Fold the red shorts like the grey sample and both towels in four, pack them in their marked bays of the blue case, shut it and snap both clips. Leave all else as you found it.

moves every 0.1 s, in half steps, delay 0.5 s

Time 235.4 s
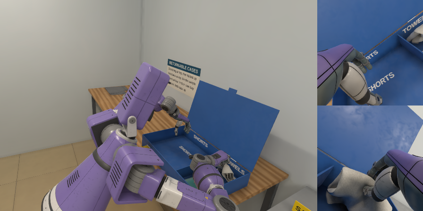C521 R601668478556576532566435538008t516538623i523562625m506560626r490543556e566646378 L547648522500600500411500455061t515491625i521415625m504415625r487414621e464612555

hold
hold
hold
hold
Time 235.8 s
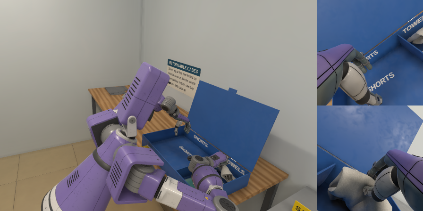C521 R600670477556576532566435538008t516538623i523562625m506560626r490543556e566645377 L547648522500600500411500455061t515491625i521415625m504415625r487414621e464612555

R494506497
R487512493
R485514493500500502500
R487516493
R487518493498502502500
R487518493498502502500
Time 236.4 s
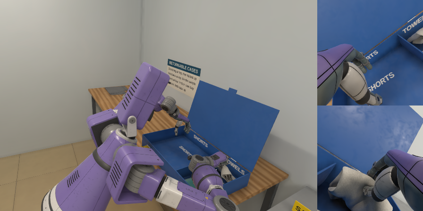C521 R600670477556577532567436538008t516538623i523562625m506560626r490543556e566645377 L547648522500600500411500455061t515491625i521415625m504415625r487414621e464612555

R490516495498500502500
R492516495498500502500
R490518495498500504500
R490518495498500504500
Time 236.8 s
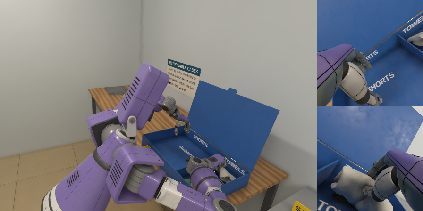C521 R597673476555577531567437538008t516538623i523562625m506560626r490543556e565647376 L547648522500600500411500455061t515491625i521415625m504415625r487414621e464612555

R492518495496500504500
R492520495496500504500
R492520497498500504500e500500500
R494520497498500504500
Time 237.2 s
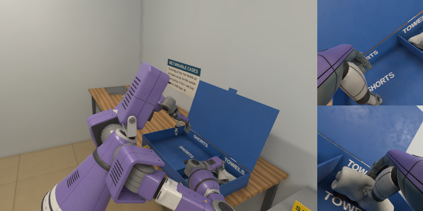C521 R595676474554579530569439539008t516538623i523562625m506560625r490543556e564648375 L547648522500600500411500455061t515491625i521415625m504415625r487414621e464612555

R496518496496500504500
R494520497497500506500
R496512498
hold
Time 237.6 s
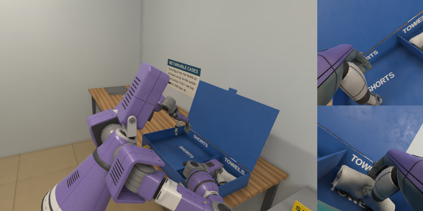C521 R593681473551581528571442540008t516538623i523561625m506560625r490543556e564650375 L547648522500600500411500455061t515491625i521415625m504415625r487414621e464612555

hold
R500500500
hold
hold
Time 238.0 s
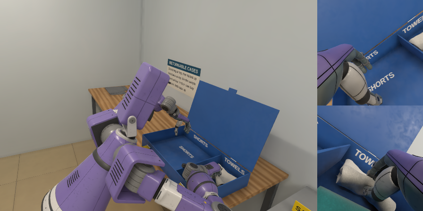C521 R591685472548584527573445541008t516538623i523561625m506560625r490543556e564650375 L547648522500600500411500455061t515491625i521415625m504415625r487414621e464612555

Rt500509497i499493498m500494497
Rt500506498i500494499m500495498
Rr500500501
R500500500498498502500t499501500i500497499m500498499r500499504
R500498500t499494501i500503500m500503500r500499505
Rt499492501i500505500m500505500r500497507
Rt499493501r500498507
R498498498t499491500i500505500m500506500r500499505
R496496498498500504500t500496500i500503500m500503500r500500503
R494492497497500508500t500494500i500505500m500506500
R487486491493500511500t500499500i500502500m500502500
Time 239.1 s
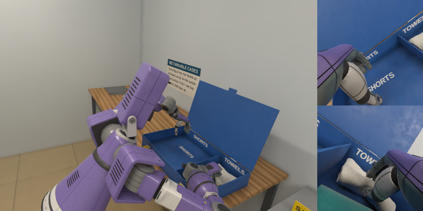C521 R591685472547584527573446542012t516535624i524562626m506561625r490542559e564650374 L547648522500600500411500455061t515491625i521415625m504415625r487414621e464612555

R477478486493500513500t500495500i500506500m500506500
R477478488493500511500
R487488493
R498498498498500502500
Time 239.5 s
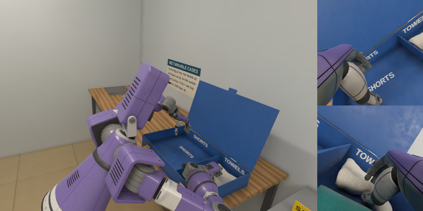C521 R591684472546585526574447542028t515525625i524568626m506567625r490540566e564650374 L547648522500600500411500455061t515491625i521415625m504415625r487414621e464612555

hold
hold
hold
R498476500497500508500t500499500i500501500m500501500 L512500495t500502500i500499500m500498500r501499500
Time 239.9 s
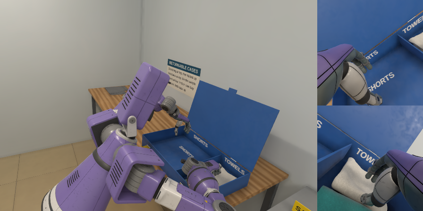C521 R586681470539589522578455544037t515521625i524573626m506573625r490540566e564646373 L547648522500600500411500455061t515491625i521415625m504415625r487414621e464612555

R498450498491500517500t500498500e513458509 L521502490t500503500i500497500m500497500r501497500
R498440498488500521500t500494500i500505500m500505500e515448515 L525504488500500502500
R498446500488502523500t500498500i500501500m500502500e514456519 L525506490t500502500m500498500
R498450502488502521500t500494500i500506500m500506500e512464521 L523506492500498500500i500499500
R500454504490500519500t500499500i500501500m500501500e510464519 L522506494t500502500i500499500m500498500r500499500
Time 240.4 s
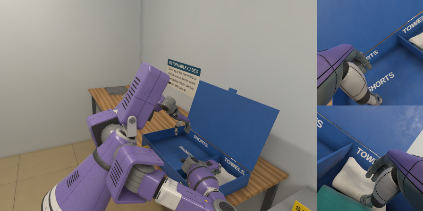C521 R586680469538590522578456545039t515520625i524574626m506574625r490540566e565646373 L547648522500600500411500455061t515491625i521415625m504415625r487414621e464612555

R503454508491500517500t500493500i500507500m500507500 L522506494500498500500
R503456512491500517500t500499500i500501500m500501500 L522508494500496500500i500498500r500498500
R501462516489500515500t501493500i500506500m500506500 L520510496
R501464518491500515500t501498500i500502500m500502500 L520510498500496498500t500501500m501499500r500498500
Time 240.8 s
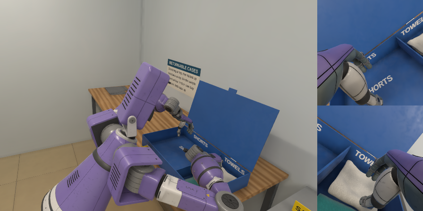C521 R585670469525596515583471547047t515516625i524578626m506578626r490540566e567637376 L551648520499600500411499455067t515494625i521412625m504412625r488412621e469612553

R504464522491500515500t500493500i500507500m500507500 L520510498500496498500i500499500
R506470522491500515500t500494500i500506500m500506500 L516510499500496500500m500499500e513496493
R503482514 L510508499
R500492506
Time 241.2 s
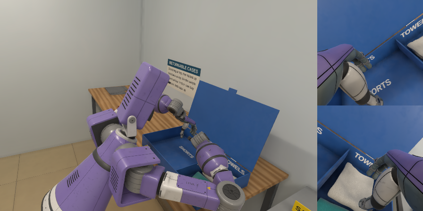C521 R585660470512599508586485548056t514512625i524582626m507583626r490540566e569630381 L556650519499600500412499453070t515496625i521411625m503411625r488411621e474612552

R500500500500500500500
R500500500
hold
B500501500
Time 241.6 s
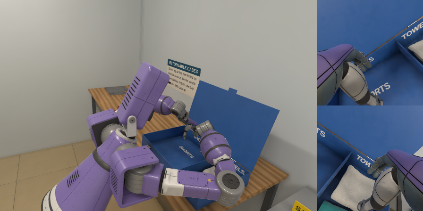C521 R585653474501600501587499549067t515506625i524588626m507588626r490540566e571626389 L560652518500600500413500451071t515496625i521410625m504410625r488409621e477612550

B500502500
B500504500
B500506500
B500507500
B500509500
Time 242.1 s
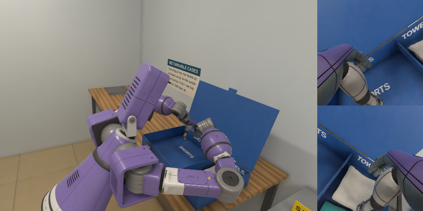C521 R585652475500600500587500549072t515503625i524590626m507590626r490540566e571625390 L561652518500600500413500450072t515496625i521409625m504410625r488409621e478612550

B500510500
B500512500
B500514500
B500515499
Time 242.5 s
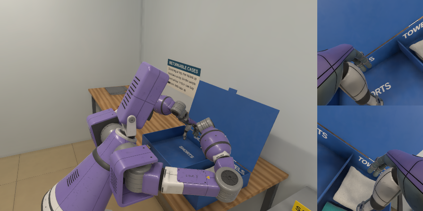C521 R584652476500600500587500549072t515503625i524590626m507590626r490540566e570625391 L560652519500600500413500451072t515496625i521409625m504410625r488409621e477612552

B499517499
B499518500
B500519500
B500521500
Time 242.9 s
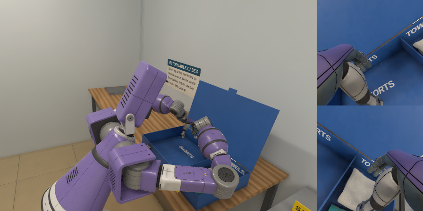C521 R582652480500600500587500549072t515503625i524590626m507590626r490540566e568625395 L558652523500600500413500450072t515496625i521409625m504410625r488409621e475612555

B500523499
B500524499
B500525500
B499527500
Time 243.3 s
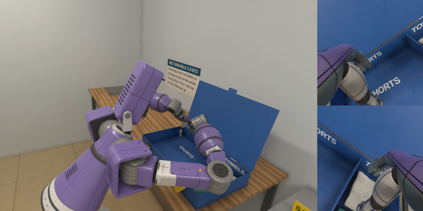C521 R579652486500600500587500549072t515503625i524590626m507590626r490540566e564625401 L554652529500600500413500451072t515496625i521409625m504410625r488409621e471612561

B499528500
B500529499
B500530499
B500531499
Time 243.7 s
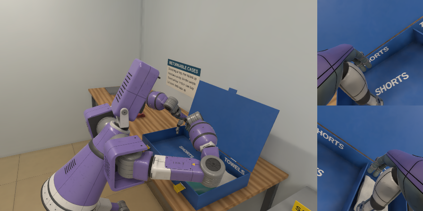C521 R574652494500600500587500549072t515503625i524590626m507590626r490540566e560625409 L550652537500600500413500451072t515496625i521409625m504410625r488409621e467612569

B499532500
B499534500
B499535500
B500536499
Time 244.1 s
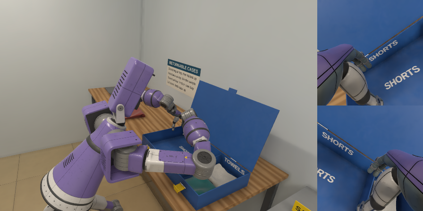C521 R568652504500600500587500549072t515503625i524590626m507590626r490540566e554625419 L544652547500600500413500451072t515496625i521409625m504410625r488409621e461612580

B500536499
B500536499
B499538500
B499538500
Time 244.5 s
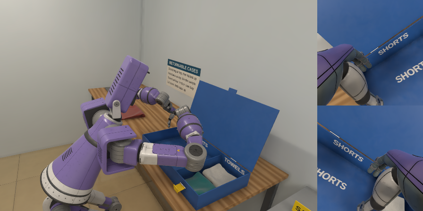C521 R562652515500600500587500549072t515503625i524590626m507590626r490540566e547625430 L537652559500600500413500451072t515496625i521409625m504410625r488409621e455612591

B500539499
B500540499
B500541499
B499541499
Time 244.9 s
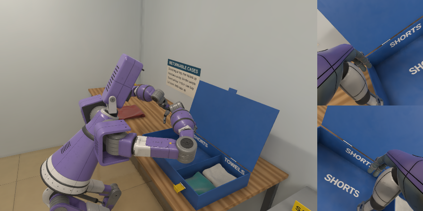C521 R554652528500600500588500548072t515503625i524590626m507590626r490540566e539625443 L530652572500600500413500451072t515496625i521409625m504410625r488409621e447612605

B499541499
B499541500
B500542500
B500542499
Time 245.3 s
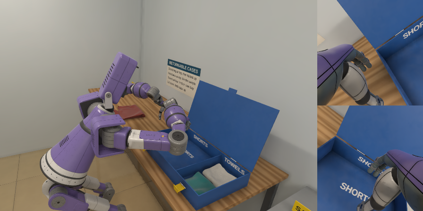C521 R546652542500600500588500548072t515503625i524590626m507590626r490540566e531625458 L522652586500600500413500451072t515496625i521409625m504410625r488409621e439612619

B500542499
B499542499
B499543499
B499543499
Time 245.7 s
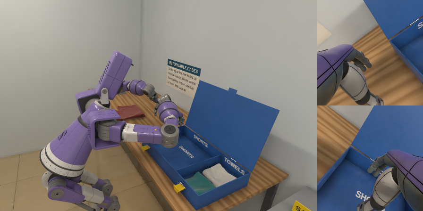C521 R537652557500600500588500548072t515503625i524590626m507590626r490540566e522625473 L513652601500600500413500451072t515496625i521409625m504410625r488409621e431612634

B500542500
B500542500
B499542499
B499542499
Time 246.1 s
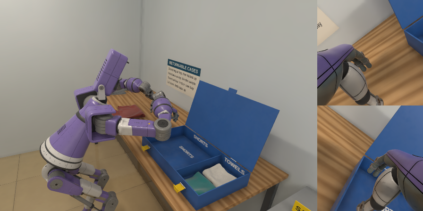C521 R529652573500600500588500548072t515503625i524590626m507590626r490540566e513625488 L505652616500600500412500452072t515496625i521409625m504410625r488409621e422612649

B499541499
B500541500
B500541499
B500540499
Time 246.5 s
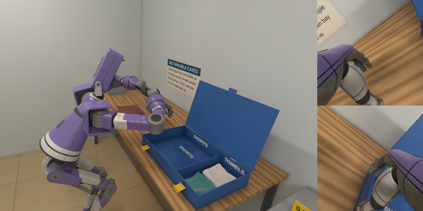C521 R520652588500600500588500548072t515503625i524590626m507590626r490540566e505625503 L496652632500600500412500452072t515496625i521409625m504410625r488409621e414612665

B499540499
B499538500
B499538500
B500537499
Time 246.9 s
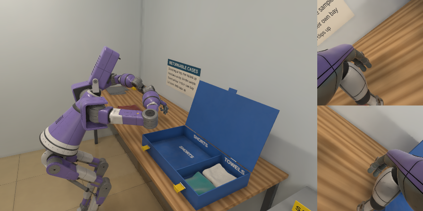C521 R512652603500600500588500548072t515503625i524590626m507590626r490540566e496625519 L488652647500600500412500452072t515496625i521409625m504410625r488409621e405612680

B500535499
B500535499
B499535500
B499534500
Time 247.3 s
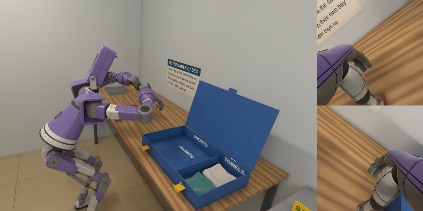C521 R503652618500600500588500547072t515503625i524590626m507590626r490540566e487625533 L480652662500600500412500452072t515496625i521409625m504410625r488409621e398612695

B500532500
B500531499
B500530499
B499529499
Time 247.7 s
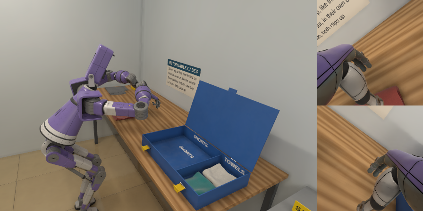C521 R496652631500600500588500547072t515503625i524590626m507590626r490540566e480625546 L473652675500600500412500452072t515496625i521409625m504410625r488409621e391612708

B499528500
B500526500
B500525500
B500524499
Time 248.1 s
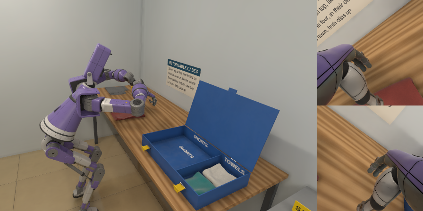C521 R490652643500600500588500547072t515503625i524590626m507590626r490540566e473625558 L466652687500600500412500452072t515496625i521409625m504410625r488409621e384612721

B500523499
B500521500
B499519500
B499518500
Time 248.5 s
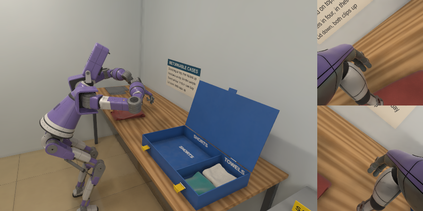C521 R484652653500600500588500547072t515503625i524590626m507590626r490540566e468625568 L460652697500600500412500453072t515496625i521409625m504410625r488409621e378612731

B500516499
B500515500
B500513500
B500512500
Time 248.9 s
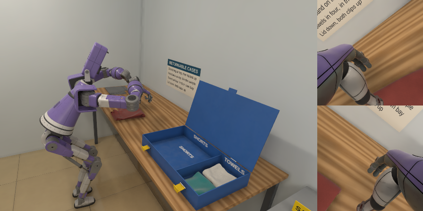C521 R479652662500600500588500547072t515503625i524590626m507590626r490540566e463625577 L456652705500600500412500453072t515496625i521409625m504410625r488409621e374612739

B500511500
B500509500
B500507500
B500505500
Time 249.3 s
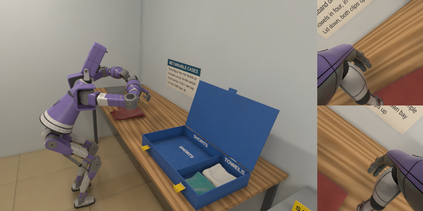C521 R476652667500600500588500547072t515503625i524590626m507590626r490540566e459625583 L452652711500600500412500453072t515496625i521409625m504410625r488409621e371612746

B500503500
hold
hold
hold
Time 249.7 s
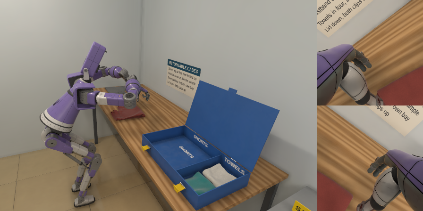C521 R474652672500600500588500547072t515503625i524590626m507590626r490540566e457625587 L450652716500600500412500453072t515496625i521409625m504410625r488409621e368612750

Lt500501500i500499500
Lt500504500i501496500m501498500r500505500
Lt500509499i501491500m501493500r500527492
Lt500513499i502490500m502488500r501548470
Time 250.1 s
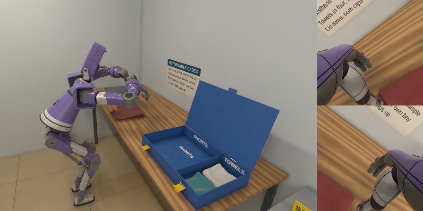C521 R473652673500600500588500547072t515503625i524590626m507590626r490540566e457625588 L450652717500600500412500453072t515496625i521409625m504410625r488409621e368612751

Lt500512498i502490499m502487500r502543453
Li502493499m502491500r502524454
Lm501495500
hold
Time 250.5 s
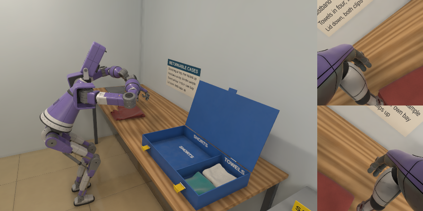C521 R473652673500600500588500547072t515503625i524590626m507590626r490540566e457625588 L450652717500600500412500453076t515499625i521407626m504409625r488412621e368612751

Li500499500r500500497
hold
R500504500i500501500m500499500 L500504500t500498501i500501500m500503500
R500512502498500502500t500505500i499499500m500497500r500500499 L502512502498500502500i500502501
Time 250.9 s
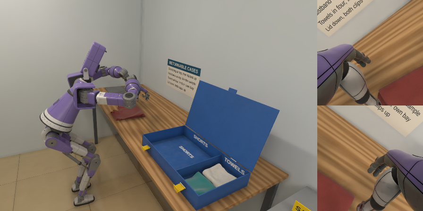C521 R473652673500600500588500547072t515503625i524590626m507590626r490540566e457625588 L450652717500600500412500453096t515511623i524394624m506395625r490460572e368612751

R498520504498502504500t500502500i500498500m500498500r501500500 L504520502498502504500t500495502i500505501m500504500
R499524506498502504500t500504500i500499500m500498500r500500499 L504524502498502504500t500494502i500503501m499500500
R499524506498502502500t500499500i500501500r500500501 L504526502498502502500t500491502i500504501m500501500r500499498
R499524506498502502500t500501500i500501500 L504524502498502502500t500497500i500503500m500503500r500499500
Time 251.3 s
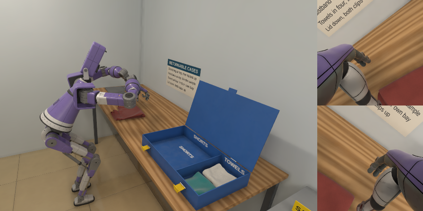C521 R473652673500600500588500547072t515503625i524590626m507590626r490540566e457625588 L450652717500600500412500453096t515512623i524394624m507394626r490460566e368612751

R498524504498500504500t500505500i500498500m500497500r500500499 L502524502496502504500t500498500i500504500m500504500
R500524504498500504500t500501500m500499500r500500499 L502524502t500500499i500503499m500505500r500500501
R500524504496502504500t500502500i500497500m500498500r500500499 L504524502498502502500t500495500i500503500m500505500
R499524506i500497500r500500501 L504524502498502504500t500495499i500504500m500505500
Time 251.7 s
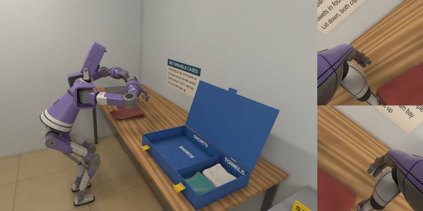C521 R473657674498600499589502546067t515506625i524589626m507588626r490540566e457627589 L450656717497600499411497454094t515507625i524399626m506397626r490460566e368614751

R499524506498502504500t500504500i499500500m500497500r500500501 L504524502t500494499i500505500m500505500
R498524504498502504500t500499500i500501500m500499500 L504522500498500502500t500498500m500505500
R498522504t500502500i500497500m500498500 L504522500496502502500t500496500i500504500m500505500
R499522506498500502500t500503500i500498500m500498500r500500499 L502524502496502504500t500496500i500505500m500505500
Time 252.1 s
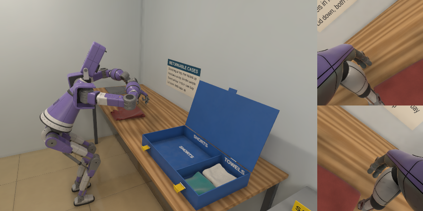C521 R473662674495600497589505545063t515509625i524588626m507586626r490540565e457629590 L451661717495600497411494455085t515503626i524404625m506401625r490459566e369616751

R500524506498502504500t500499500i500501500r499500500 L502524502498502504500t500497500i500505500m500505500
R500524504498502504500t500501500i500497500m500498500r499500500 L504524502498502504500t500497500i500504500m500505500e506506498
R498524504498502504500t500502500m500498500r500500501e500504506 L504524502t500497500i500505500m500505500e504504496
R498524504496502504500i500497500r501500500 L504522502498502502500i500505500m500505500
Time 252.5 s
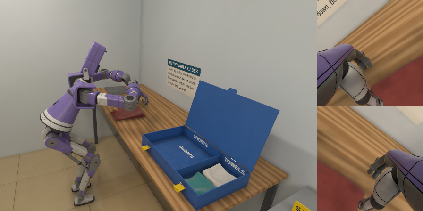C521 R472667675492600496590509544061t515510625i523587626m506584626r490540566e457631592 L452666717493600496411491456074t515497625i524409625m506408625r490459566e370619751

R500518504t500500499i500501500 L502518502498502502500t500497500i500505500m500505500
R500512502t500505499i500498499m500496499r500500499 L502512500t500497500
Rt500499500i500500499m500499500r499500500 Lt500496500
R498500500t500505500i500497500m500498500r500500499 L500500500t500501500
